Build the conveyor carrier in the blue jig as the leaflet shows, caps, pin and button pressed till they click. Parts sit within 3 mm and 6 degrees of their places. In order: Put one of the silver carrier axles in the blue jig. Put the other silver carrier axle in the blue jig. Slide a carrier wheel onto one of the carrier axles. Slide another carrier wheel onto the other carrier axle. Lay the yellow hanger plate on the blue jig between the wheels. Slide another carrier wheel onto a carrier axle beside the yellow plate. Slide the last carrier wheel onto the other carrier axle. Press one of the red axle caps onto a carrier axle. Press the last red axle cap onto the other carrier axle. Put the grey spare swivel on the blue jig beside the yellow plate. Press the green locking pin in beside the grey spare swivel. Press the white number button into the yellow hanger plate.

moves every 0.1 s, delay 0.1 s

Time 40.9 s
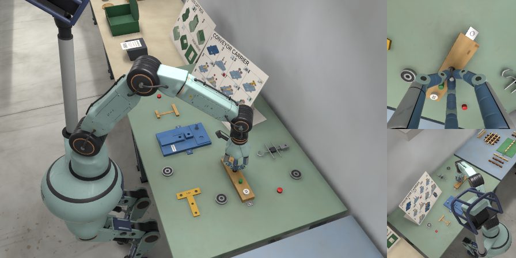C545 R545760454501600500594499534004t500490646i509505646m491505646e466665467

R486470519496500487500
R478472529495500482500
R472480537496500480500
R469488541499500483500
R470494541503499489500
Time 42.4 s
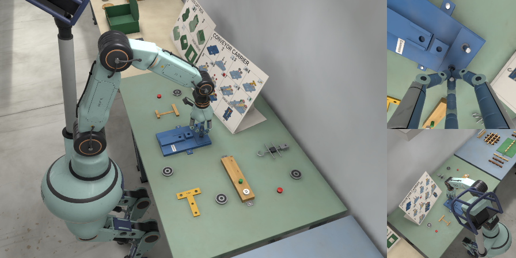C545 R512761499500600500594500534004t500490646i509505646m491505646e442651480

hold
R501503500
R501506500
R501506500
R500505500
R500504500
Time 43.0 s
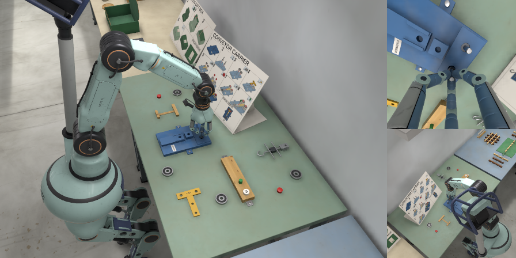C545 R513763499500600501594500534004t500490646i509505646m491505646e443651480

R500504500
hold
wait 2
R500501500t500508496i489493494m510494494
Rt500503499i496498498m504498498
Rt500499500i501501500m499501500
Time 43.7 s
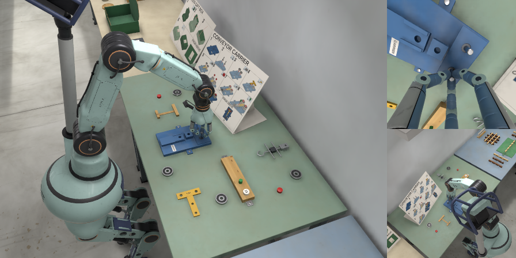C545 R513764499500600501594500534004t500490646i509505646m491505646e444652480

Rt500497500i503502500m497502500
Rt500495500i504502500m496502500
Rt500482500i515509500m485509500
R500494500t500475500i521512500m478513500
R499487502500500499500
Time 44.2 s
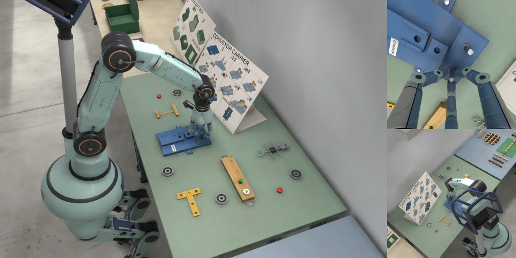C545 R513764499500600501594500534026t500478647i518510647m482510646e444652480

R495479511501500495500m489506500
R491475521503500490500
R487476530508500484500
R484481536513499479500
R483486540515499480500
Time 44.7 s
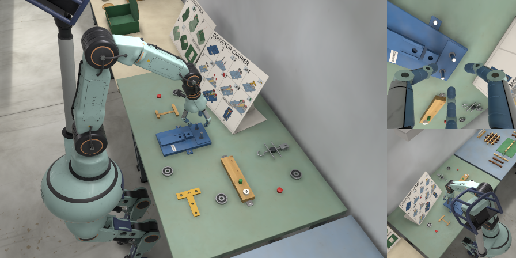C545 R509753510519598509592479533059t500462646i533519646m468518646e431647478

R482490544516499484500
R482495548514499492500
R482498550512498499500
R482500551510497503500
R482501551508498505500
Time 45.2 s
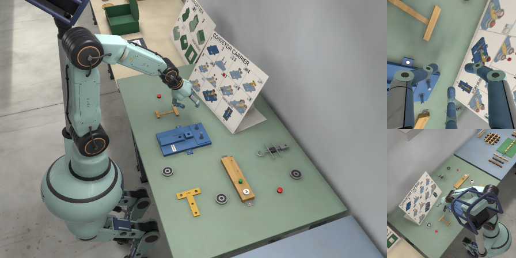C545 R499749535535588532586456526059t500462646i533519646m468518646e420644473

R481502552506498507500
R482504551504497508500
R483508551500497511500
R484512549494498514500
R486517546486499515500
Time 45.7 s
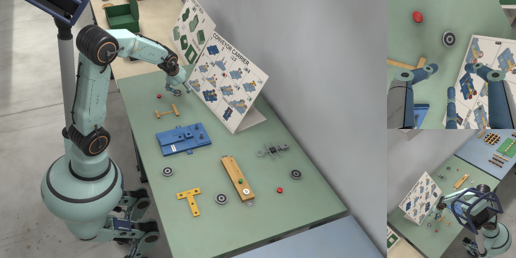C545 R489751563520591537591469528059t500462646i533519646m468518646e429646481

R488521540480499514500
R491528531478499511500
R493533523479500507500
R496528513487500504500
R499519505
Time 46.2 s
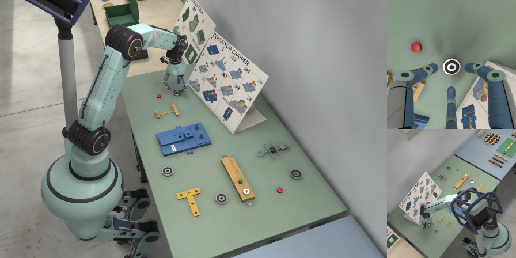C545 R483765580500600502594499534059t500462646i533519646m468518646e443661509

R500509500500500500500
hold
hold
hold
R500505499t500504500i496498500m503498500
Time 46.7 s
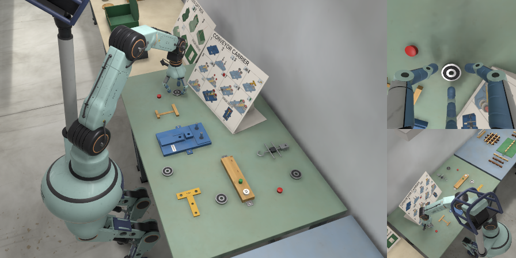C545 R483769580500600500594500534059t500462646i533519646m468518646e445665514

R500510499
R500510499t500501500i498499500m502499500
R500507499t500505499i493496498m507496498
R500504500t500502499i497498499m503499499
Rt500507499i492495498m508496498
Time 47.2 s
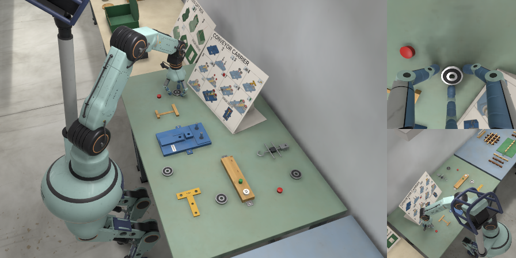C545 R483772579500600500594500534048t500467646i527516646m472515646e446665514

Rt500499501i502502501m498502501
Ri503502501
Rt500499501
Rt500504500i501501501
Ri501501501
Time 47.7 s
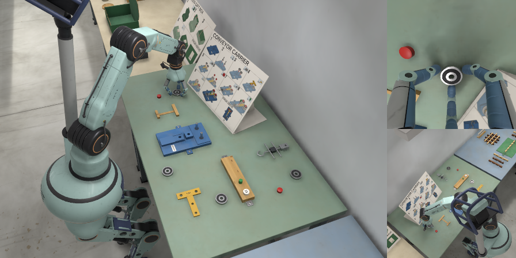C545 R483773580500600500594500534048t500468647i528516646m472516646e446666515

Rt500505500
Rt500501500i500499500m500499500
Rt500506498i492495498m508495498
Rt500511495i484491494m516491494
Rt500515494i480489492m519489492
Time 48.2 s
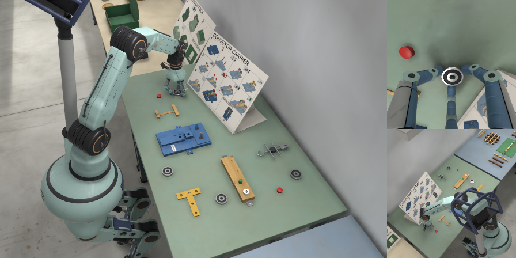C545 R483773580500600501594500534041t500474646i526515646m474515646e446666515

Rt500513495i482490492
hold
hold
R500495500
R500489499
R501478495504497498500
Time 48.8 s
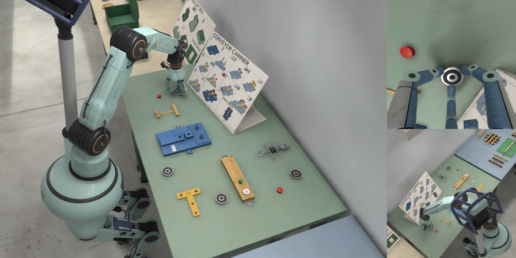C545 R483771580500600501594500534039t500475645i525514646m475514645e446665514

R503467488511493496500
R506464479517490494500
R509468472519488492500
R511474467516487488500
R512480463512486484500
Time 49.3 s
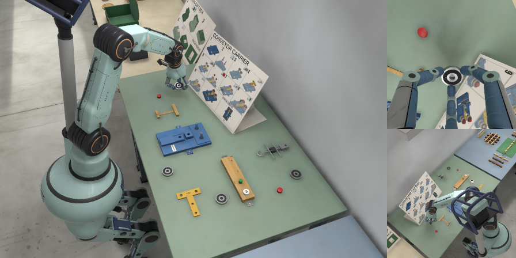C545 R486755570509596527586479547039t500475645i524514646m475514645e438653496

R513485460506485482500
R514490455501483481500
R516495453494481484500
R517499453488481488500
R518502455484481493500
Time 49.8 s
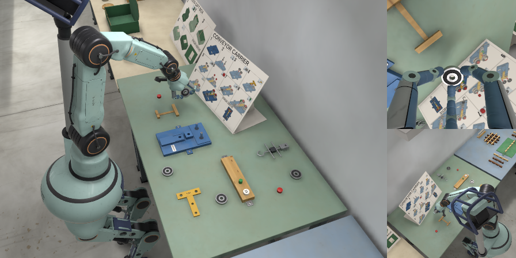C545 R495749547527589536557455569039t500475645i524514646m475514645e425645477

R517504457481482500500
R516506460480484506500
R517507462479486510500
R516509463481488513500
R516510463484489514500i484489492
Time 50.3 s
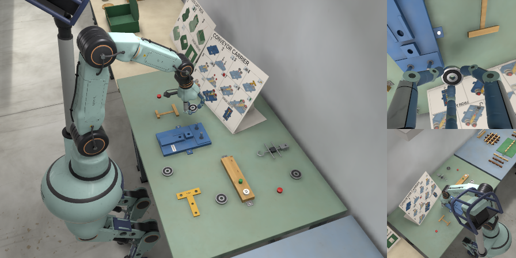C545 R503752524513598512532485593039t500475645i524514646m475514645e429646478

R512511472490492511500
R507511484495496506500
R502509494
hold
hold
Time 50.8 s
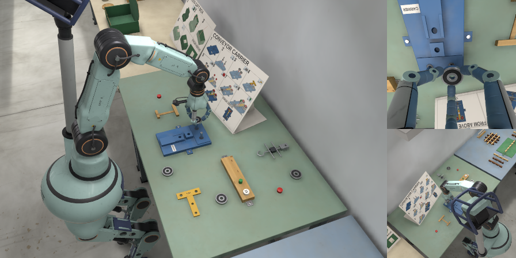C545 R507757514500600500524500597039t500474645i525513645m475514645e440650482

R500500500
R500503499
R500506499
R500507499
R500507500i483491493m516490493
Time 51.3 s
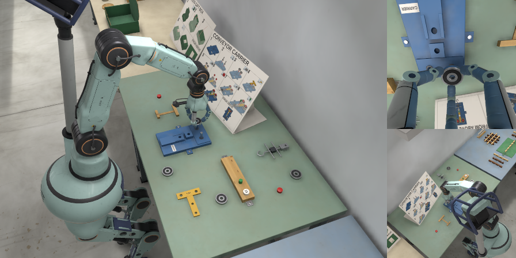C545 R507759513500600500524500597039t500474645i525513645m475514645e441651482

R500509500
R500512500
R500514500
R500514500
R500510500
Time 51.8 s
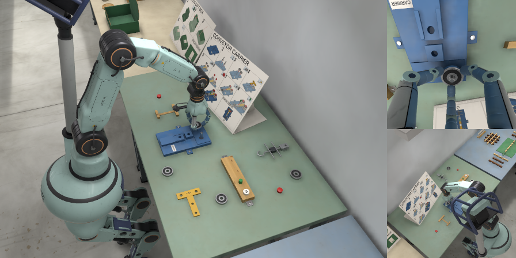C545 R507765513500600500524500597039t500474645i525514646m475514645e443652484

R500506500
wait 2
R500500500
hold
Rt500510497i487492495m512493495
R500501500t500503499i496497499m504497499
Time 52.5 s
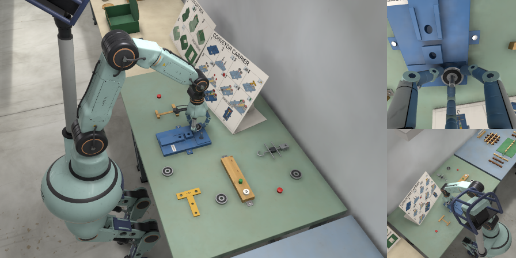C545 R507768513500600500524500597039t500474645i525514646m475514645e445653484

Rt500499500i501501500m499501500
Rt500497500i503502500m497502500
Rt500495500i504503500m496502500
Rt500490500i507505500m492505500
R500500500t500488500i508505501m491506501
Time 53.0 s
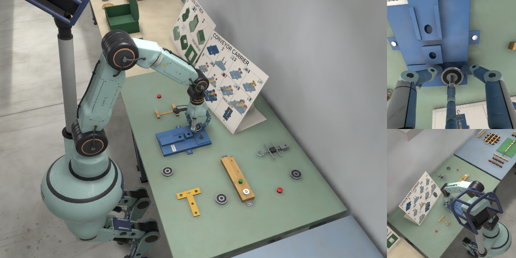C545 R507768513500600500524500597046t500470646i527515645m472515645e445653484

R500495500t500489500i508505501
R500488499t500496501i507504501m499501501
R497479495501500497500t500501501i501500501
R493472488503500494500i498499500
R485472475504499487500t500503500
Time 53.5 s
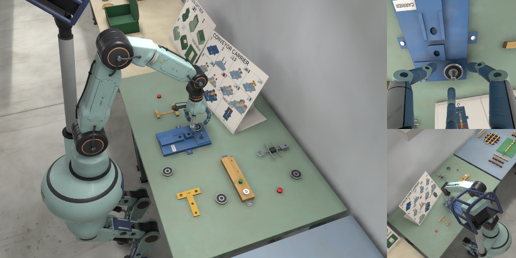C545 R507761512503600501524498597064t500460647i536521647m466520646e441651483

R479475462505499480500
R475482455503499478500t500501500m501500500
R474488454500499480500
R474493454496499487500
R475496454492500495500
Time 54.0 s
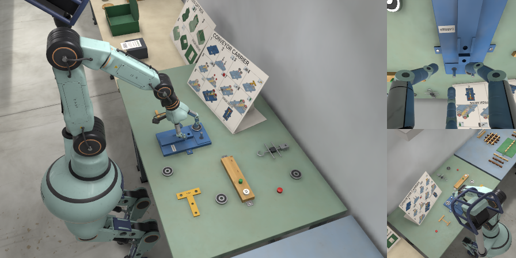C545 R496751490536593507519485597060t500462647i534519646m467519647e407643470

R476501453490500505500
R478506453490500514500
R480514455494500519500
R481521457498500521500
R485529466502499520500
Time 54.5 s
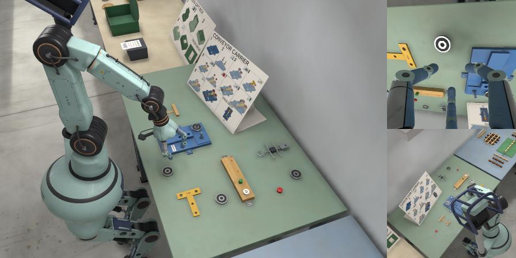C545 R483754465520598496519501598060t500462647i534520646m467519647e398643475

R489535475504499517500
R495529487503500510500
R498519496501500504500
R499509500
R500503500
